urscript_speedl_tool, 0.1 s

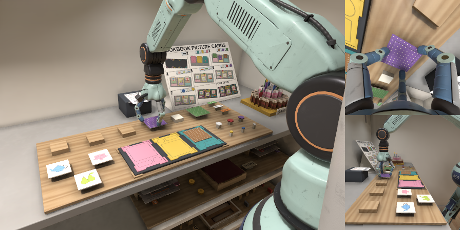R -63 417 819, 0 100 0, -51 0 86, 72, tips 0 -40 146, 40 22 146, -40 22 146. Base. Camera 460, 1 44 90, 100 -2 0

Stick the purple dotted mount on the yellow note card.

speedl(in_tool([-0.002, -0.001, -0.025, 0.00, 0.00, 0.00]), a=5)
rq_move(153)
set_thumb([0.000, 0.000, 0.000])
set_index([0.000, 0.000, 0.000])
set_middle([0.000, 0.000, 0.000])
set_base([0.000, 0.000, 0.00])
